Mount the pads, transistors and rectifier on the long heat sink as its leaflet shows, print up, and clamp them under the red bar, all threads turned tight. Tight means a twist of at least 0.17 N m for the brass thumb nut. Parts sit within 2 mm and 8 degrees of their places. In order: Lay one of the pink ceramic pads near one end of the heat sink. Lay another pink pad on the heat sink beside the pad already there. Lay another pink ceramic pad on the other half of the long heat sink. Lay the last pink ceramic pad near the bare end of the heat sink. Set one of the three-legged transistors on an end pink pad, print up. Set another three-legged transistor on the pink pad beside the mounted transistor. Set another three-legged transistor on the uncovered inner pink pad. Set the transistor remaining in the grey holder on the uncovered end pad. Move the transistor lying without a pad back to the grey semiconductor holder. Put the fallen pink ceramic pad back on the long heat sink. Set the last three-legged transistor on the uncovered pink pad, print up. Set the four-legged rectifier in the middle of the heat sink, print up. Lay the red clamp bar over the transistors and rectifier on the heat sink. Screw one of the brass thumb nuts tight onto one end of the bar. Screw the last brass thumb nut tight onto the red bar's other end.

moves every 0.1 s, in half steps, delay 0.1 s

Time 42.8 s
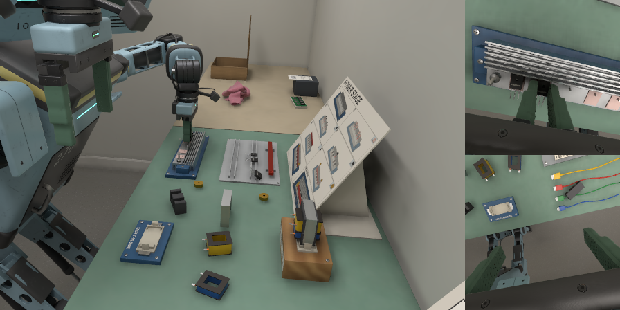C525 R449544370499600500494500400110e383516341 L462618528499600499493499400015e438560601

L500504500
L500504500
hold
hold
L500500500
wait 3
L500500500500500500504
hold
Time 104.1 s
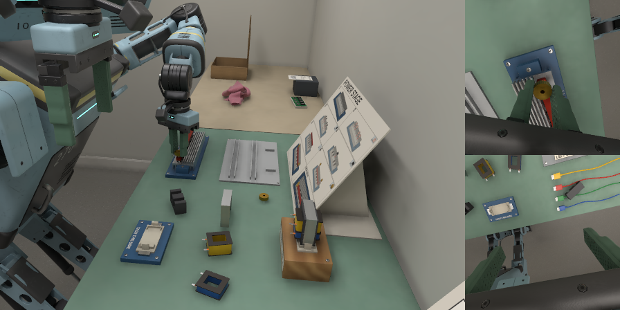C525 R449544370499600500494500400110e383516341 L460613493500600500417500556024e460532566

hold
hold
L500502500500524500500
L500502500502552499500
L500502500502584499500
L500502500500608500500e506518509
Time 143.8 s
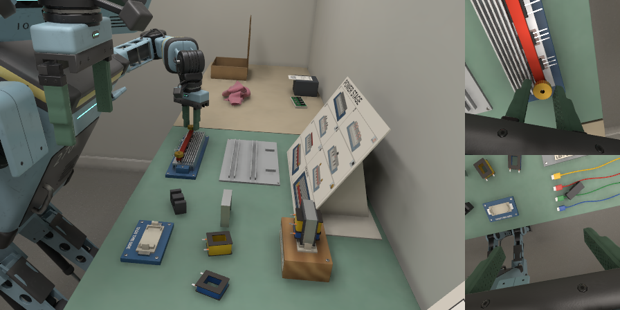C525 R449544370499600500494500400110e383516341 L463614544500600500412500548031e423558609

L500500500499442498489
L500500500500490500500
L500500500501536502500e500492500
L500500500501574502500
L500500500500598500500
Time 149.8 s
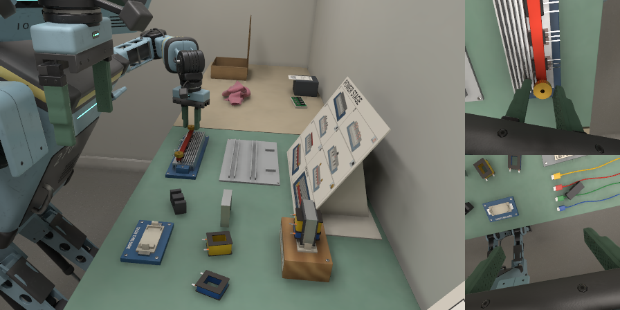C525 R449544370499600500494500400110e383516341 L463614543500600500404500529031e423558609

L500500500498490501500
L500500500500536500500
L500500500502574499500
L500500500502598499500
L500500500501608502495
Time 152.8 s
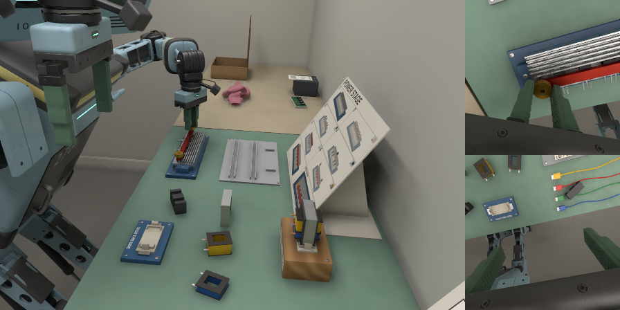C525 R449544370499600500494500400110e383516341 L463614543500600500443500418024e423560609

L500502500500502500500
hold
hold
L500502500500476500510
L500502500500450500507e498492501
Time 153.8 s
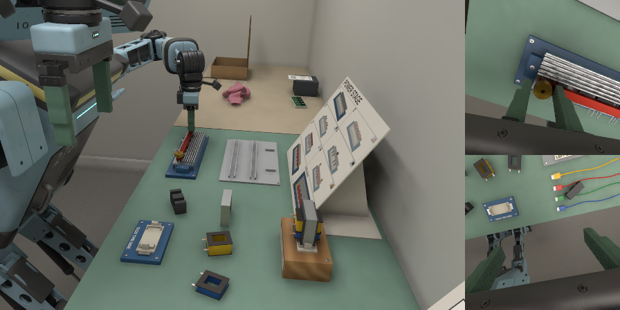C525 R449544370499600500494500400110e383516341 L463614544500600500519500402031e423559609

L500500500500390500500
L500498500500390500500
L500500500499390498500
L500500500499390498500e496496501
L500500500498390501500
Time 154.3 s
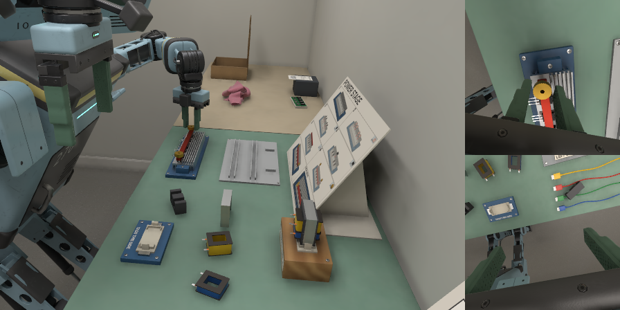C525 R449544370499600500494500400110e383516341 L463614544500600500594500466031e423559609

L502498499498390501500
L500500500499392498500e499496498
L500500500500390500500
L500500500500390500500
L500502500500390500500
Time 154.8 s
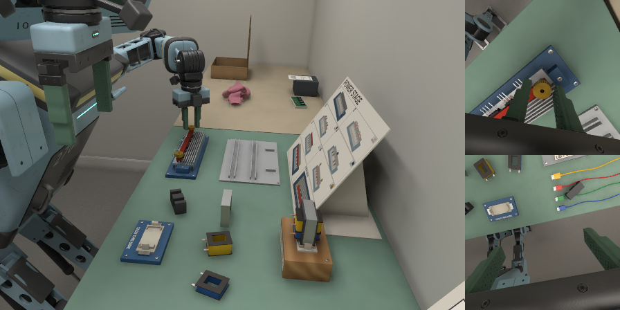C525 R449544370499600500494500400110e383516341 L463614543500600500577500563031e423558609

L500500500499390498500e497494499
L500500500500390500500
L500498500500390500500
L500500500500390500500
L500500500499390498500
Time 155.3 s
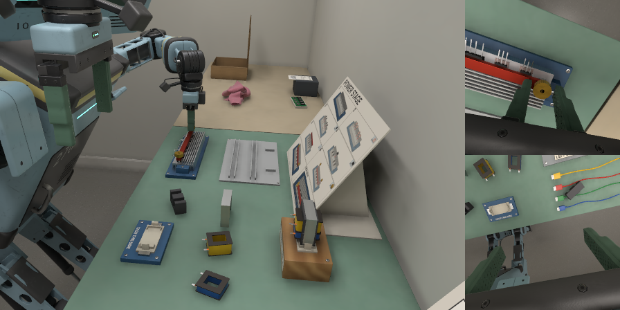C525 R449544370499600500494500400110e383516341 L463614543500600500485500599031e423558609

L500500500500390500500e498492501
L500500500500390500500
L500498500500390500500
L500500500500394500500
L500500500500414500500
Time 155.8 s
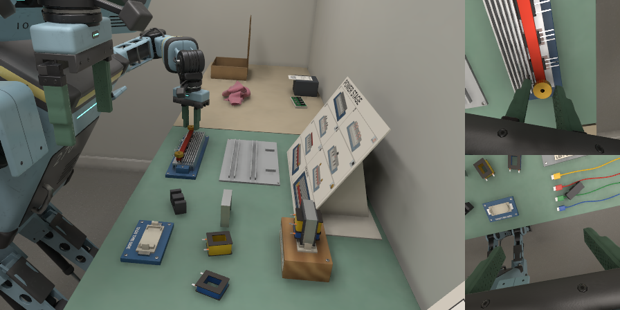C525 R449544370499600500494500400110e383516341 L463613544500600500408500538031e423557609

L500500500500442500489
L500500500500488500500
L500500500500536500500e498496501
L500500500500576500500
L500500500500598500500
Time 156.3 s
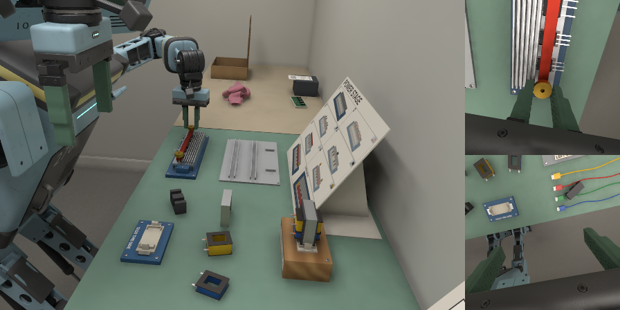C525 R449544370499600500494500400110e383516341 L463613543500600500403500525024e423557609

L500500500500608500495e498498501
L500500500500610500500
L500500500500610500500
L500500500502610499500
L500500500502610499500
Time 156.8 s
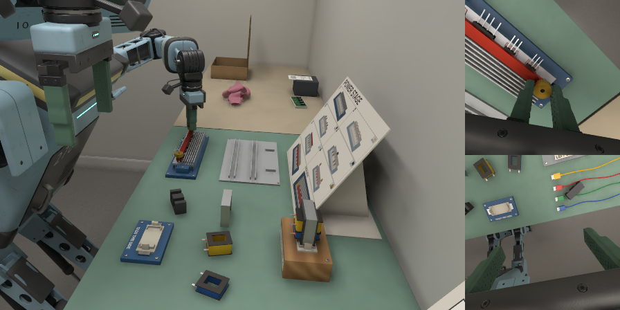C525 R449544370499600500494500400110e383516341 L463614543500600500470500595024e422558609

L500500500501610502500e500494500
L500500500501610502500
L500500500502610499500
L500500500500610500500
L501502502500610500500
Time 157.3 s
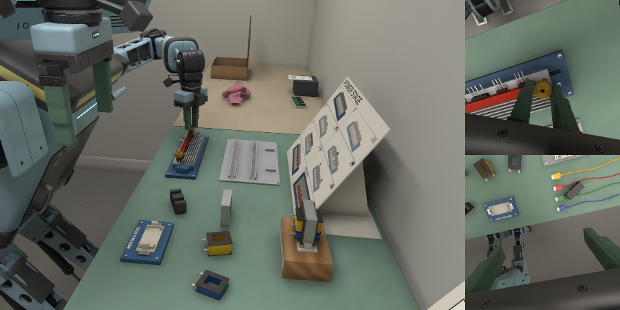C525 R449544370499600500494500400110e383516341 L463614543500600500566500575024e423558609

L501502502500610500500e499498498
L501502502502610499500
L501502502502610499500
L501502502501610502500
L501502502501610502500e500496500
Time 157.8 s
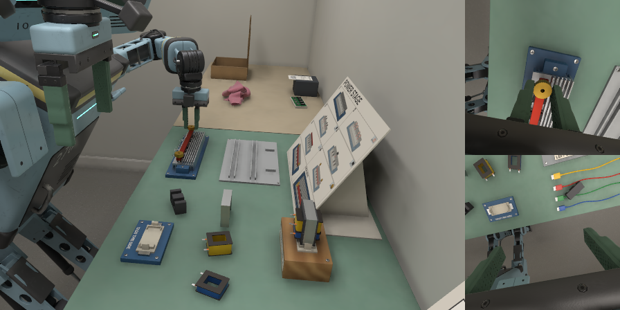C525 R449544370499600500494500400110e383516341 L463614543500600500598500481024e423559609

L501502502502610499500
L501502502502610499500
L501502502500610500500
L501502502501610502500
L501502502501610502500e500496500
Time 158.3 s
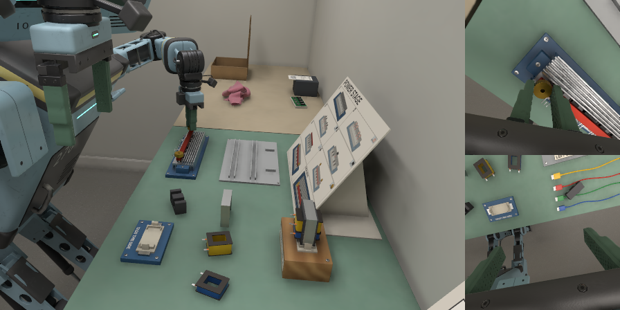C525 R449544370499600500494500400110e383516341 L463614543500600500534500406024e423559609

L501502502502610499500
L501502502502606499500
L501502502500586500500
L500502500500562500500
L500502500502534499500
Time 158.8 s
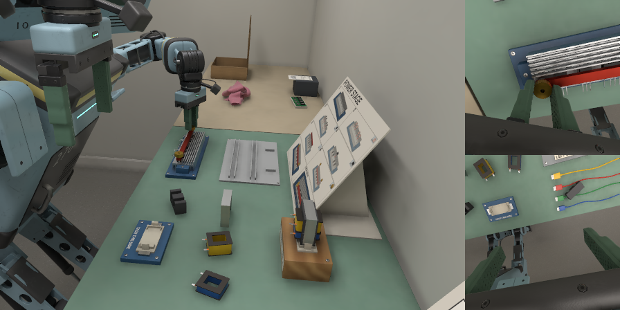C525 R449544370499600500494500400110e383516341 L463614543500600499447500415024e423560610

hold
L500502500500502500500
hold
hold
L500502500500476500510
L500502500500450500507e501494497
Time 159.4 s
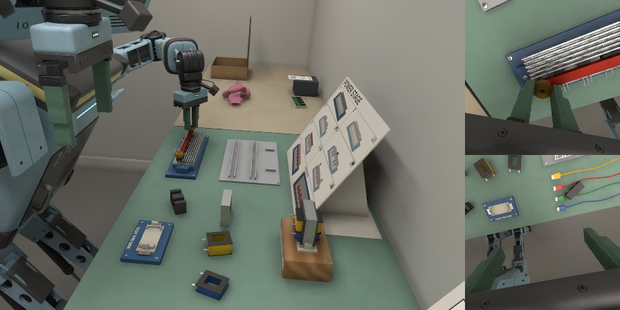C525 R449544370499600500494500400110e383516341 L463614543500600500438500421024e423560609

L500502500500420500500
L500498500500398500500
L500498500500390500500
L500500500500388500500e500496500
L502500499499388498500
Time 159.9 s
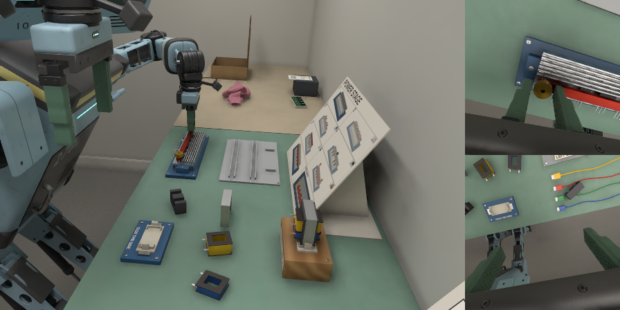C525 R449544370499600500494500400110e383516341 L463614544500600500510500400031e423559609

L502500499499388498500
L500500500499388498500e496494501
L498500501498388501500
L500500500498388501500
L500500500500388500500
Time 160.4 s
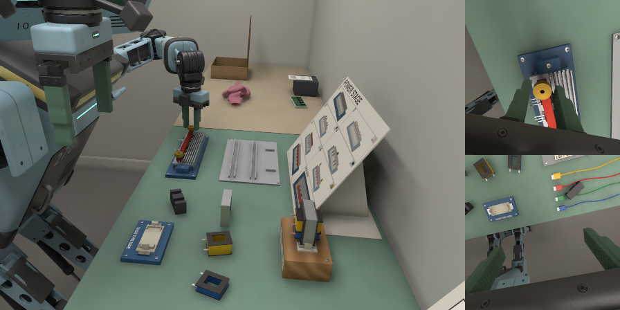C525 R449544370499600500494500400110e383516341 L463614543500600500591500459031e423558609

L500500500499388498500
L500500500499388498500e497492499
L500500500500386500500
L500500500500386500500
L500500500500388500500
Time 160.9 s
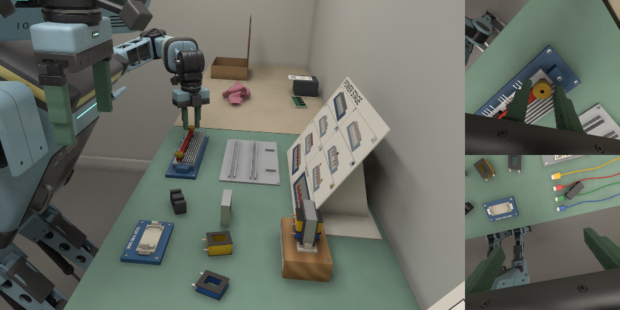C525 R449544370499600500494500400110e383516341 L463614543500600500580500560031e423558609

L500500500500388500500
L500500500500388500500e500496500
L500500500499388498500
L500500500499388498500
L500500500500388500500e500496500
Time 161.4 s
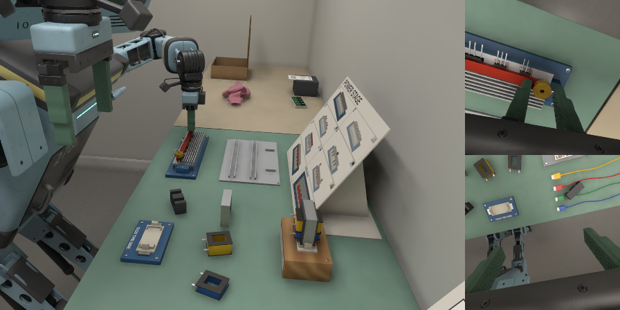C525 R449544370499600500494500400110e383516341 L463614543500600500487500599031e423558609

L500500500500388500500
L500500500500392500500
L500500500500412500500
L500500500500440500485
L500500500500488500500e498494501
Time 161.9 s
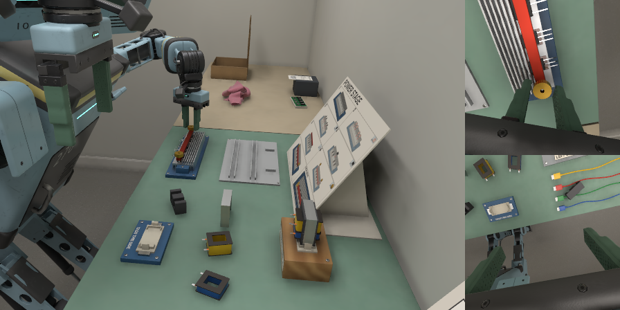C525 R449544370499600500494500400110e383516341 L463614544500600500411500545031e423558609

L500500500500536500500
L500500500500576500500
L500500500500600500491
L500500500500610500500e498500501
L500500500501612502500
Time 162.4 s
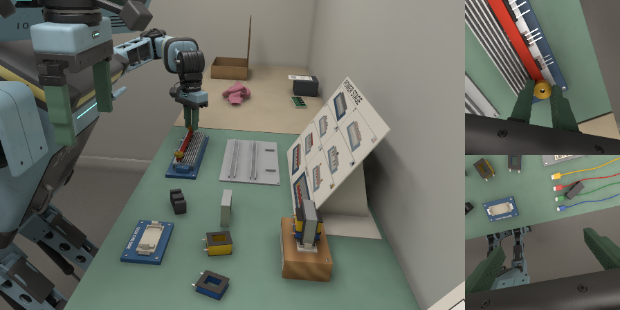C525 R449544370499600500494500400110e383516341 L463614543500600500434500576023e423558609

L500500500501614502500
L500500500500614500500
L500500500502612499500e500498500
L500500500502612499500
L500500500502612499500
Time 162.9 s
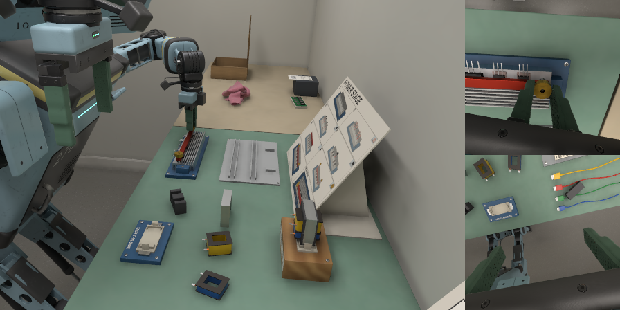C525 R449544370499600500494500400110e383516341 L463614543500600500534500594023e423558609

L501500502502612499500e498498501
L501500502503612501500
L501502502503612501500
L501502502500612500500
L501502502500612500500e496498501
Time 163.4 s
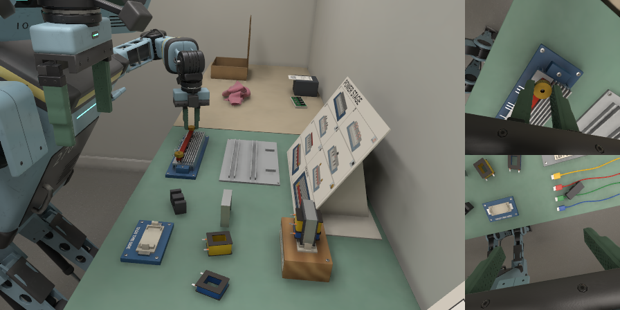C525 R449544370499600500494500400110e383516341 L463614543500600500599500517023e423559609

L501502502500612500500
L501502502502608499500
L501502502502594499500
L501502502500578500500
L501502502500562500500
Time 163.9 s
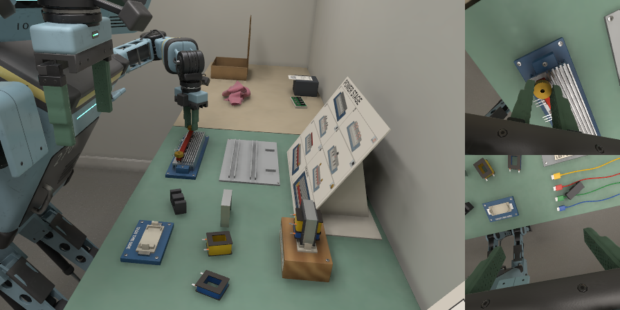C525 R449544370499600500494500400110e383516341 L463614543500600500568500427023e423559609

L501502502500550500500e499494498
L501502502500538500500
L501502502502526499500
L501500502502514499500
hold
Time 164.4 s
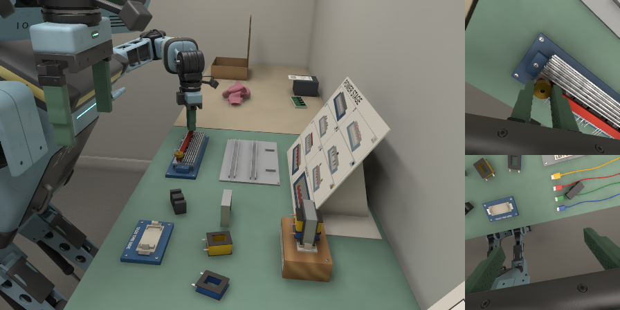C525 R449544370499600500494500400110e383516341 L463614543500600500532499405023e422559609

L501502502501502502500
hold
hold
L501502502500500500511
hold
